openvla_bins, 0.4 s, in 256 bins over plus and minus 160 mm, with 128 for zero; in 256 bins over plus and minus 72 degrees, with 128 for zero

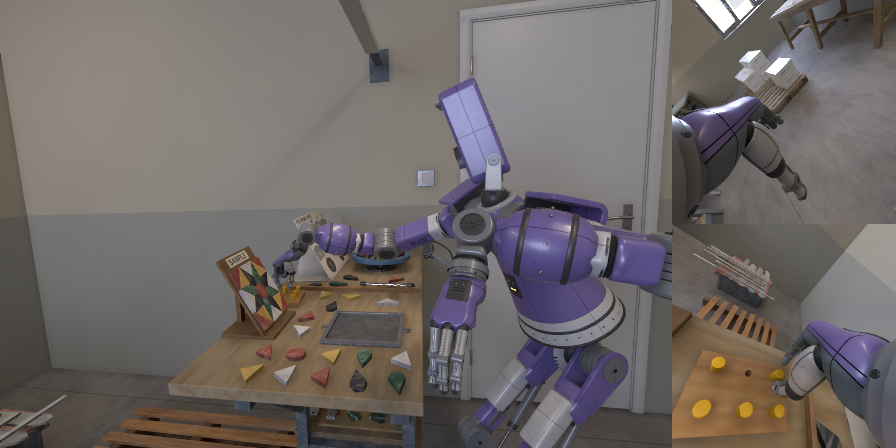R -194 227 1478, 5 99 15, -90 -2 44, 17, tips 15 24 124, 15 69 125, 6 43 74, -10 41 66. L 180 224 630, 5 99 15, 53 -15 83, 96, tips 15 12 123, 21 -106 124, 4 -106 125, -13 -107 122. Base. Camera 480, -5 -99 -15

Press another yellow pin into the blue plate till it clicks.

128 135 129 128 128 128 47 128 128 128 128 128 128 128 128 128 128 128 128 128 128 128 128 128 128 255 128 128 128 128 128 128 128 128 128 128 128 128 128 128 128
